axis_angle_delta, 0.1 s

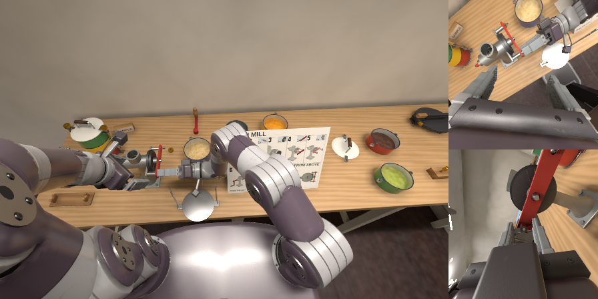R 388 224 171, 0 100 -1, 48 0 -88, 35. L 303 259 341, 42 -12 -90, -65 -73 -20, 94. Base. Head -3 56. Camera 16 -1 864, 56 -3 -83, -5 -100 0

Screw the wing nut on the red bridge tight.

right position: -0.2 -0.1 0.1; rotation: 0.57 -0.75 0.34 0.3; gripper: 2.7
left position: -0.1 -0.1 0.0; rotation: 0.85 -0.52 -0.08 0.1
base: 0.0 0.0 0.0
